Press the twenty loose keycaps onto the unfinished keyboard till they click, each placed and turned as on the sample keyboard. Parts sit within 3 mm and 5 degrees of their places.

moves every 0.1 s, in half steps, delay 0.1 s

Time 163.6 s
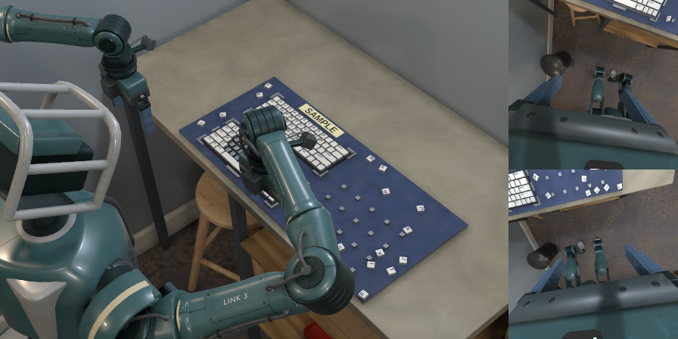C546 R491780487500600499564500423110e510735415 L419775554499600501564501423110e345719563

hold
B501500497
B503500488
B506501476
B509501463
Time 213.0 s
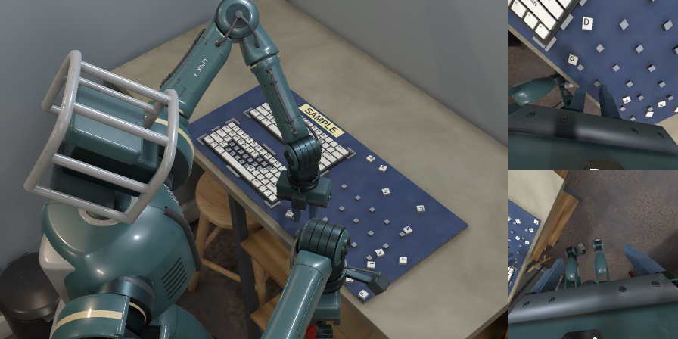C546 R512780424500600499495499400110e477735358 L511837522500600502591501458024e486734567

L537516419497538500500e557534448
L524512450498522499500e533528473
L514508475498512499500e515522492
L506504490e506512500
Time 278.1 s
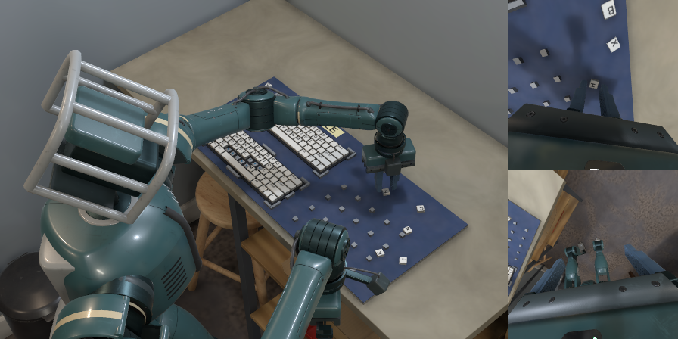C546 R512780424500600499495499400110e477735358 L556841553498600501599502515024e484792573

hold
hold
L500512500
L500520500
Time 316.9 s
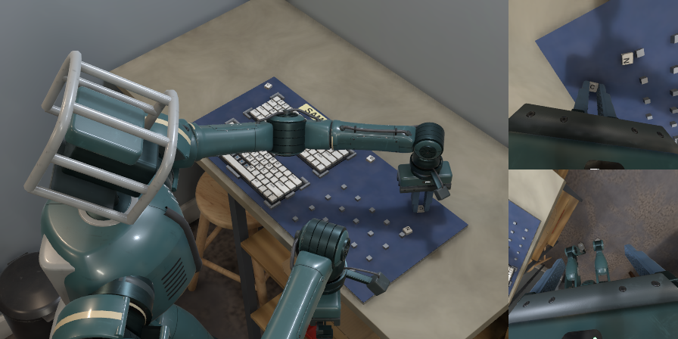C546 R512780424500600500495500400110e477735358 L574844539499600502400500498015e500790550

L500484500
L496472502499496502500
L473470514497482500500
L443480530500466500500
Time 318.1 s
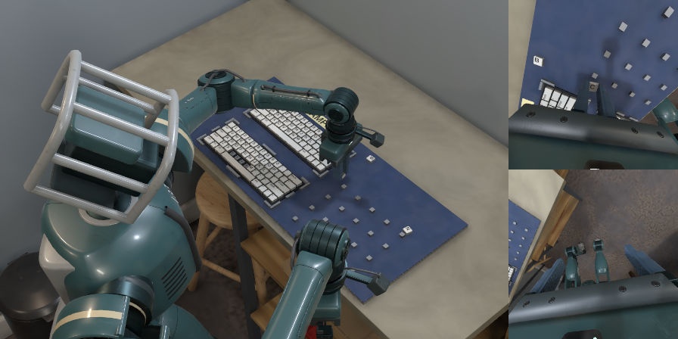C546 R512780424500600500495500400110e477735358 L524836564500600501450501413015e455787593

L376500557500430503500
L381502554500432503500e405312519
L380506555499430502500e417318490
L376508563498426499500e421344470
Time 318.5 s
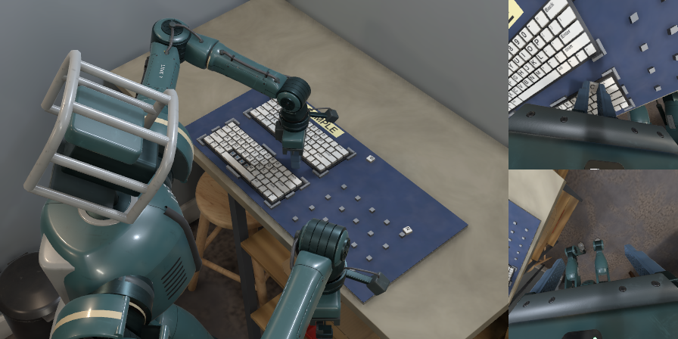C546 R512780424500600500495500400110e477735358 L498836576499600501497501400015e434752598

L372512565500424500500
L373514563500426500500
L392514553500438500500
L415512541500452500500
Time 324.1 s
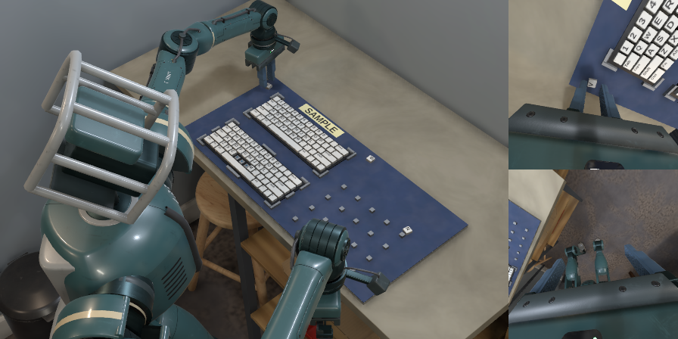C546 R512780424500600500495500400110e477735358 L488841654499600499436499423024e442769599

hold
L500500500500502500500
hold
L502500501500500500500
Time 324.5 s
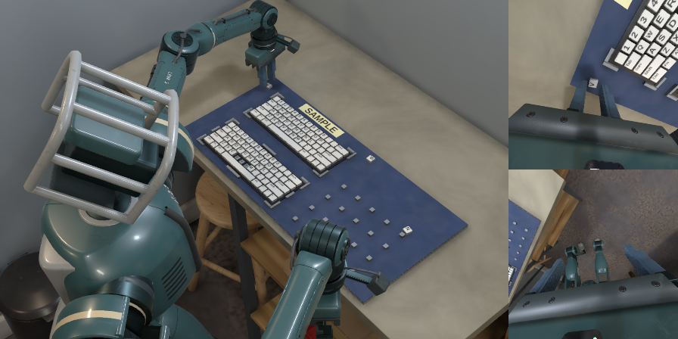C546 R512780424500600500495500400110e477735358 L488841654499600500435499424024e442769599

hold
L500500500
hold
L498510499
L500520500
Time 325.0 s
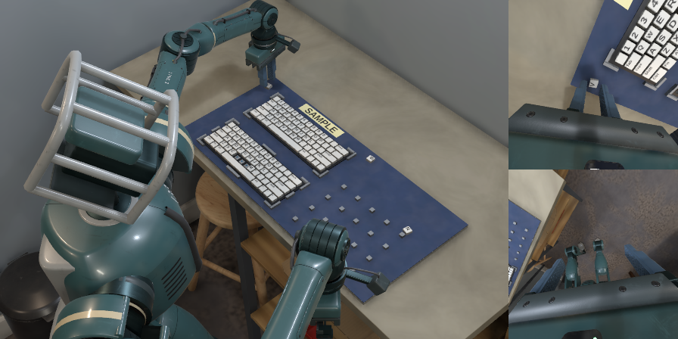C546 R512780424500600500495500400110e477735358 L488841655499600500436499423024e442769599

L500520500
L500510500
L500502500
hold
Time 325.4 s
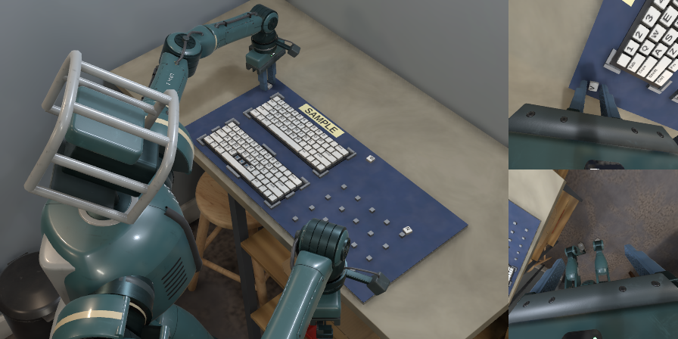C546 R512780424500600500495500400110e477735358 L488844654499600500436499424024e443770598

hold
L500500500500500500489
hold
hold
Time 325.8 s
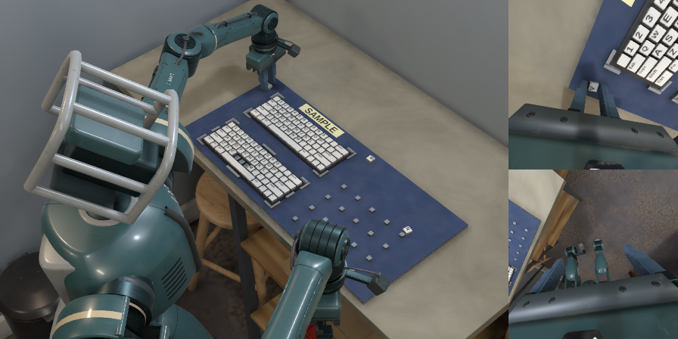C546 R512780424500600500495500400110e477735358 L488844654499600500436499424015e443770598

L499500502500500500496
hold
L500500500
hold
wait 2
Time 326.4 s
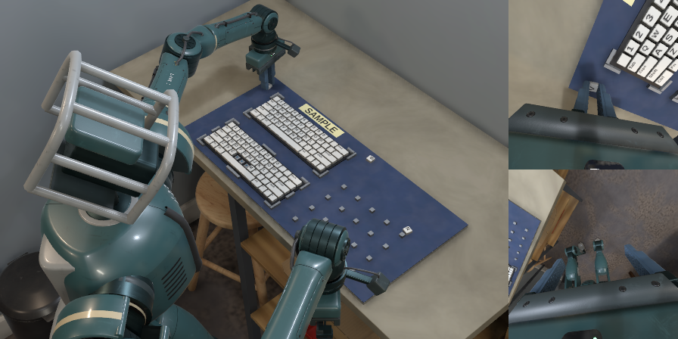C546 R512780424500600500495500400110e477735358 L488844655499600500436499424015e443770598

L500484500
L498470496
L492466475501502498500
L486476446500506500500
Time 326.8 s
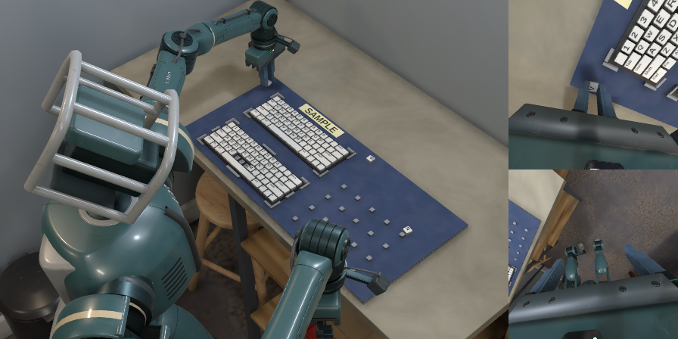C546 R512780424500600499495499400110e477735358 L488839653499600500435500424015e439766599

L475480418500508500500
L470482399498510499500
L465486387497510500500
L463492380497510500500
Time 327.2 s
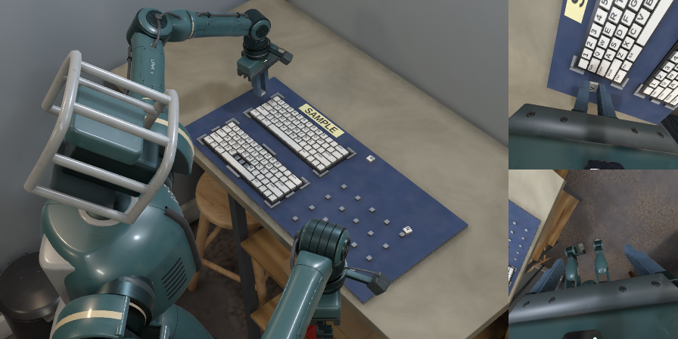C546 R512780424500600499495499400110e477735358 L482836634499600501430500428015e425748597

L463498377497512500500
L461502375499512502500
L463510377499512502500
L462516378497512500500e474468481
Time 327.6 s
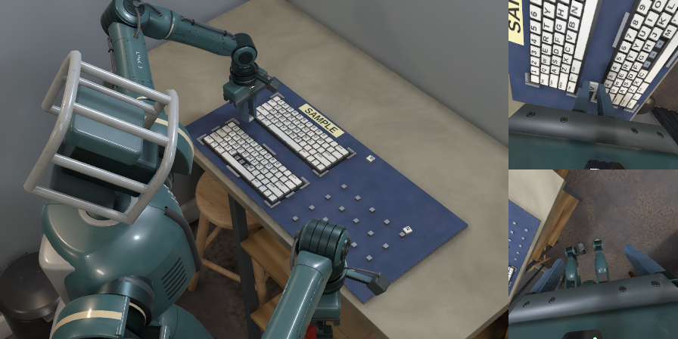C546 R512780424500600499495499400110e477735358 L474836608499600501425500434015e417736592

L467518393498510499500e483480486
L475518416498508499500
L484514445
L492510469499502502500
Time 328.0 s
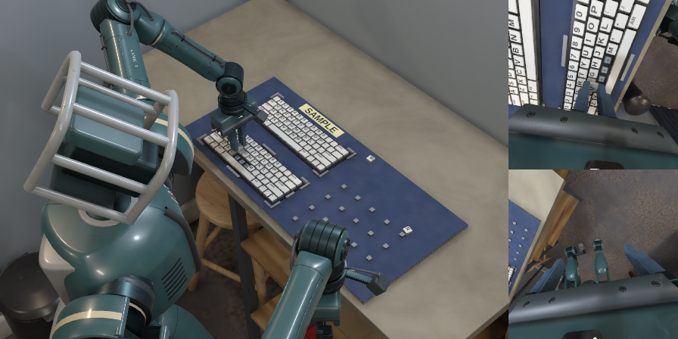C546 R512780424500600500495499400110e477735358 L468840590500600501421500439015e414733590

L496506486
L500502494500502500500
L500500500
hold
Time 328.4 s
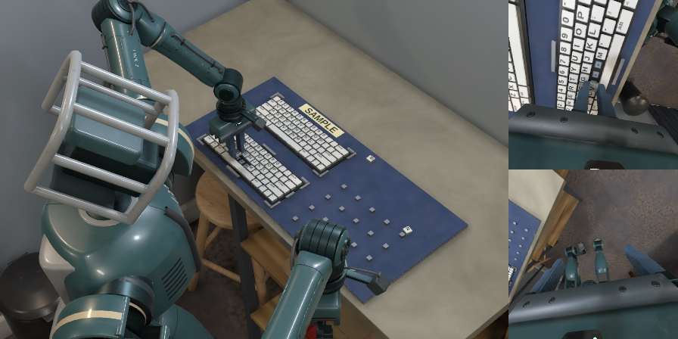C546 R512780424500600500495500400110e477735358 L468840588499600500420500439015e415733590

hold
L500506500
L500512500
L500510500
L500506500500500500510
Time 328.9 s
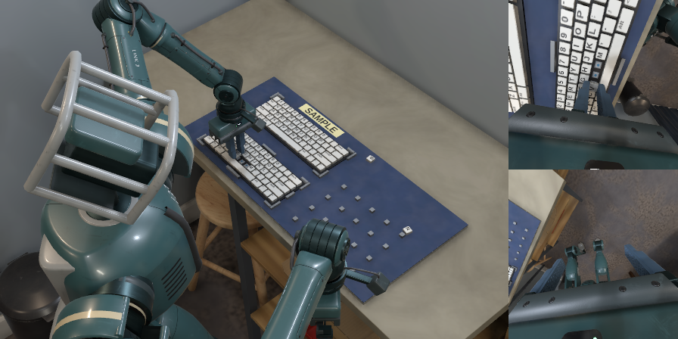C546 R512780424500600500495500400110e477735358 L468842588499600500420500439015e415734590

L500502500500500500506
hold
hold
hold
L500496500
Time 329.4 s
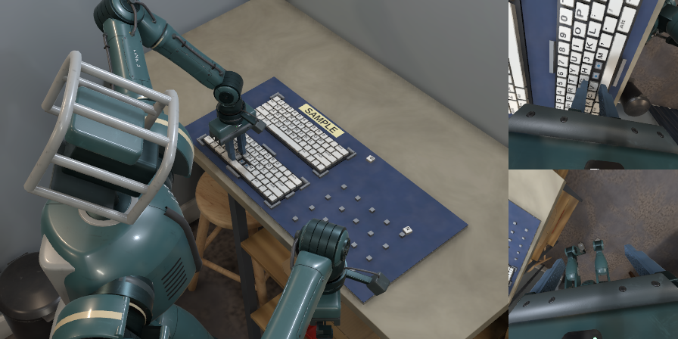C546 R512780424500600500495500400110e477735358 L468842588499600500420500439021e416734590

L500494500
hold
hold
hold
L500500500500500500479
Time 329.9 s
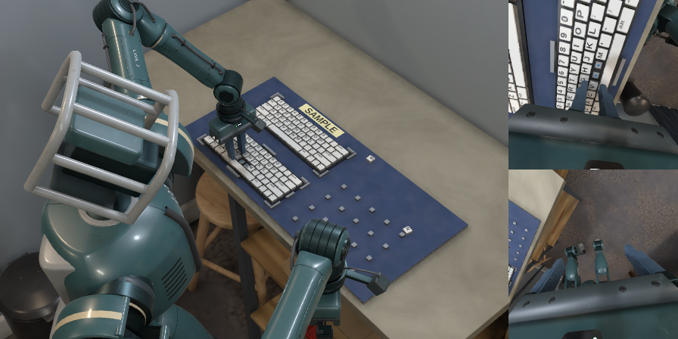C546 R512780424500600500495500400110e477735358 L468842588499600500420500439021e415733590

hold
hold
hold
hold
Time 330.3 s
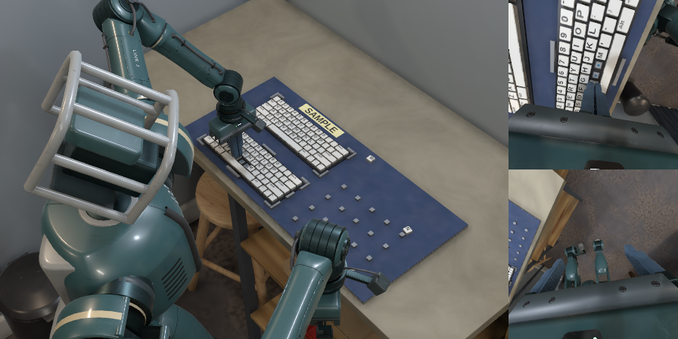C546 R512780424500600500495500400110e477735358 L468841588499600500420500439000e415733590

hold
L500502500
L500508500
L500516500
L500520500
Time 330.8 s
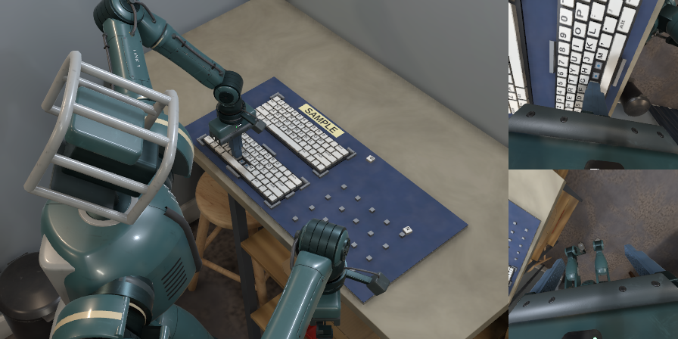C546 R512779424500600500495500400110e477735358 L468842588499600501420500439000e416734591

L500522500
hold
hold
L500500500
L504482501499500502524
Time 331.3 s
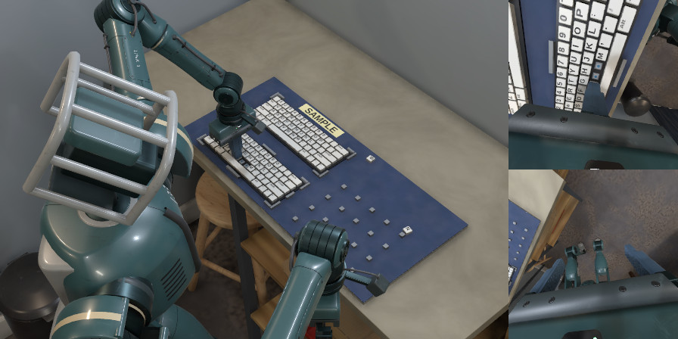C546 R512780423500600500495500400110e477735358 L468843588499600501420500439000e416734591

L528474498500498500500
L558474494
L591482491500496500500
L614484489
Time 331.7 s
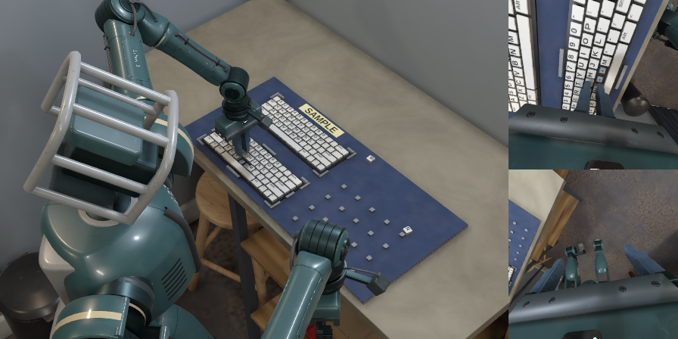C546 R512779424500600500495500400110e477735358 L476838588499600501421500439020e420738593

L624486487500496500500
L625490488500496500500
L627496490500494500500
L627500490501494498500
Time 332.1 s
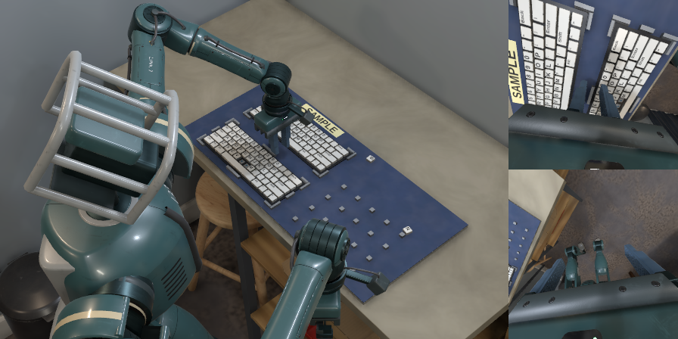C546 R512779424500600500495500400110e477735358 L502836585498600500423499436024e436759599

L627506490501494498500
L627510490501496498500e607616467
L627514490501496498500
L624516490501496498500
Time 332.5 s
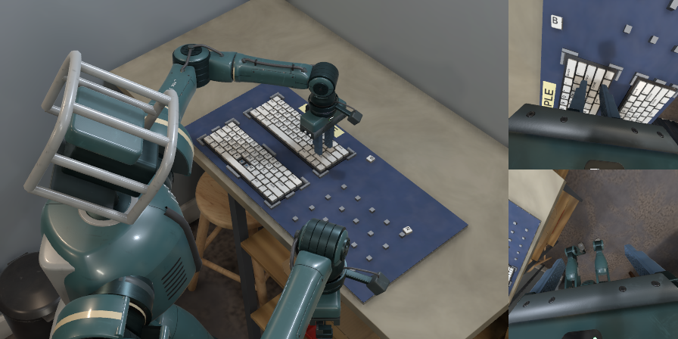C546 R512779424500600499495499400110e477735358 L528837583498600500426499433024e458783593

L603518490
L580516492503498497500
L551510499
L528506500
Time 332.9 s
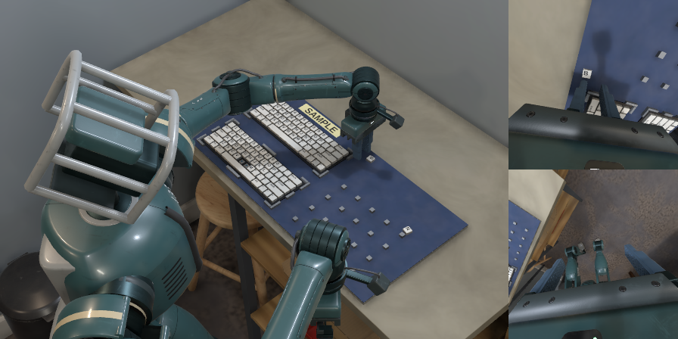C546 R512780424500600499495499400110e477735358 L548840580498600500427499431024e474790582

L512502505
L503502503
hold
hold
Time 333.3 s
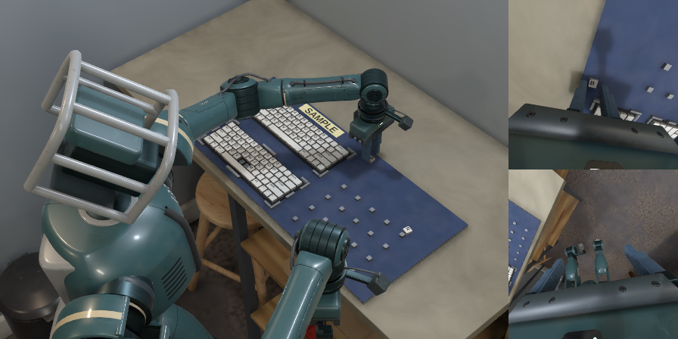C546 R512780424500600500495500400110e477735358 L550841581499600500427500431024e475790582

L500512500
L502522501
L502520501
hold
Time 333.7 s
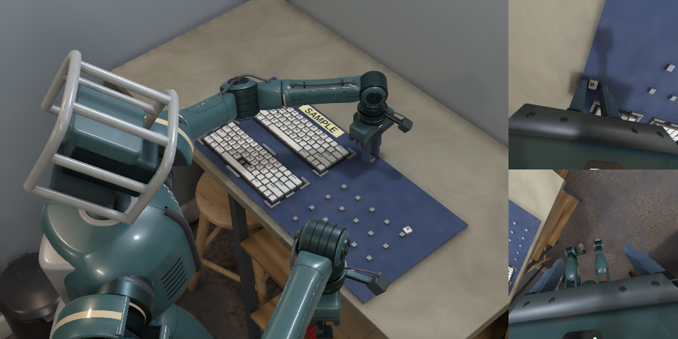C546 R512780424500600500495500400110e477735358 L550844581499600501427500431024e475791581

hold
L500500500502500501489
hold
L500500500500500500500
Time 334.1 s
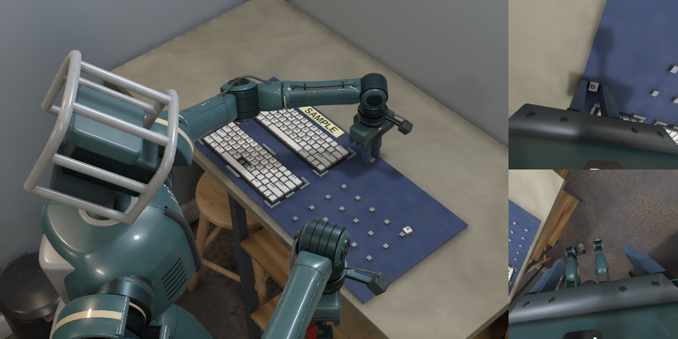C546 R512780424500600500495500400110e477735358 L550844581499600501427500431018e475791581

hold
L500500500500500500496
hold
hold
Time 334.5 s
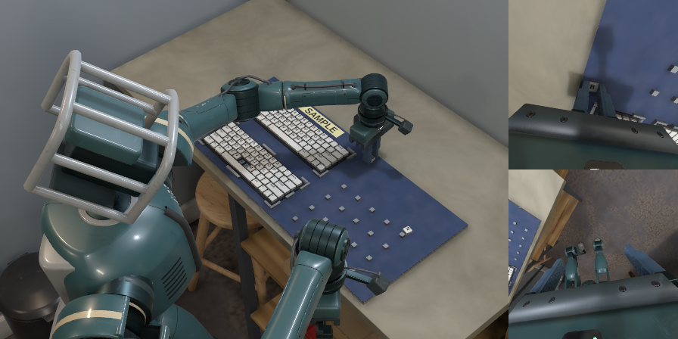C546 R512780424500600500495500400110e477735358 L550844581499600501427500431015e475791581

L500484500
L494470500500498500500
L473468501500486500500
L443478502500470500500
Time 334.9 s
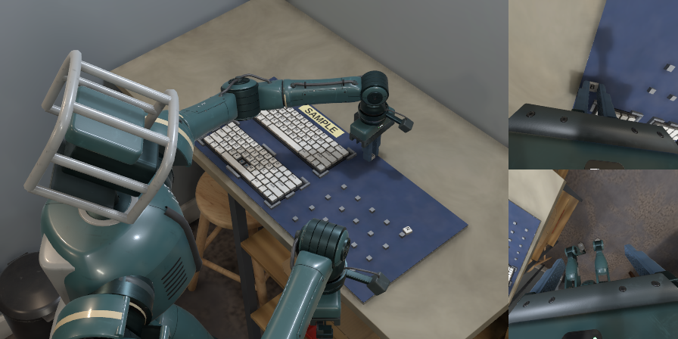C546 R512780424500600500495500400110e477735358 L549840581499600501428500430015e473790583

L412482504500454500500
L390482506497442500500
L378484504497436500500
L376488505499434502500
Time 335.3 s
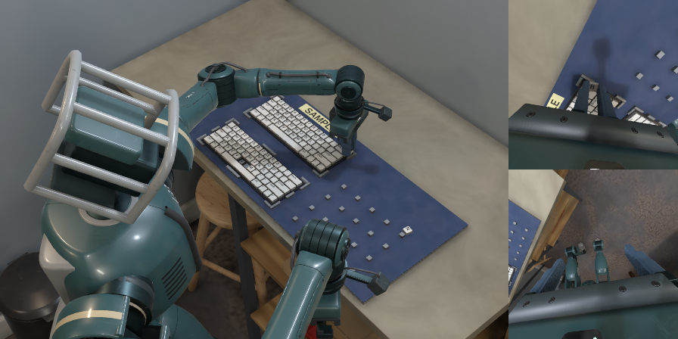C546 R512780424500600500495500400110e477735358 L530836582500600501456501410015e453782595

L376494505499434502500
L378498504499434502500e409356515
L378504504497434500500e417362495
L377508506497434500500e425374481
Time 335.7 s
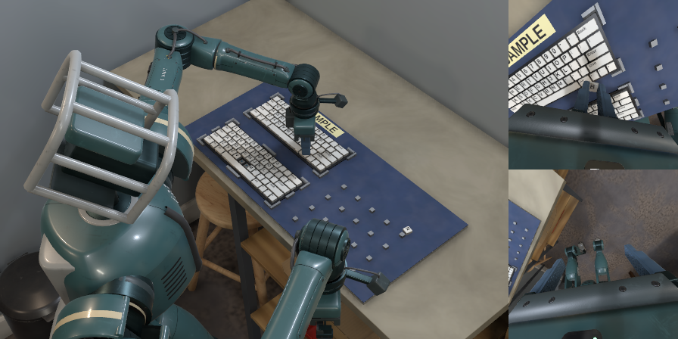C546 R512780424500600500495500400110e477735358 L505835583499600502502502400015e434755598

L374512506497434500500
L380516506499436502500
L400516504500446500500
L424514503500458500500
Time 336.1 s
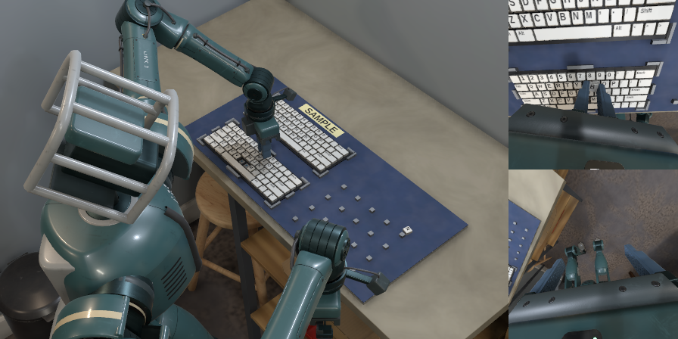C546 R512780424500600500495500400110e477735358 L480838584499600501547501411015e422735592

L453510502500474500500
L475508502499488502500
L490504502499496502500
hold
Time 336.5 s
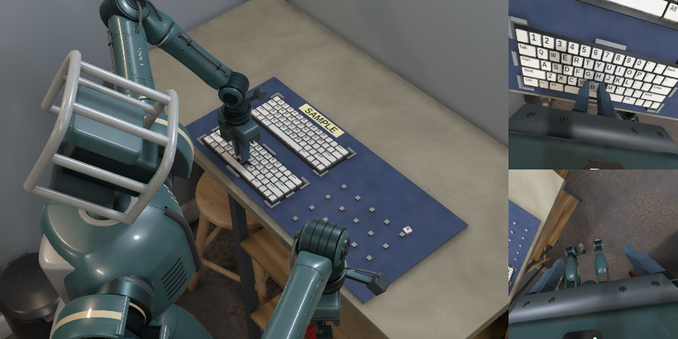C546 R512780424500600500495500400110e477735358 L471840585499600500560501420015e419731590

hold
L500506500
L498512499
L498512499
